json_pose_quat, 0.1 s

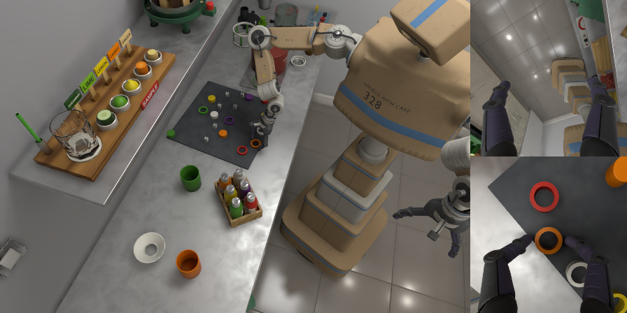R 284 -419 24, 32 -14 -94, -39 -92 0, 55, tips 0 -36 146, 0 36 146. L 455 279 443, 0 0 -100, 0 -100 0, 126, tips 0 75 146, 0 -74 147. Base. Camera 1007 155 1260, -40 -39 -83, -69 73 -1
{"right": {"position": [0.284, -0.419, 0.024], "rotation": [0.037, 0.965, -0.196, 0.171], "gripper": 0.055, "thumb": [0.000, -0.036, 0.146], "index": [0.000, 0.036, 0.146]}, "left": {"position": [0.455, 0.279, 0.443], "rotation": [0.001, -1.000, 0.000, 0.001], "gripper": 0.126, "thumb": [0.000, 0.075, 0.146], "index": [0.000, -0.074, 0.147]}, "base": [0.000, 0.000, 0.000]}

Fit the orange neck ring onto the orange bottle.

{"right": {"position": [0.284, -0.418, 0.023], "rotation": [0.036, 0.965, -0.196, 0.171], "gripper": 0.054, "thumb": [0.000, -0.034, 0.146], "index": [0.000, 0.034, 0.146]}, "left": {"position": [0.454, 0.279, 0.443]}}
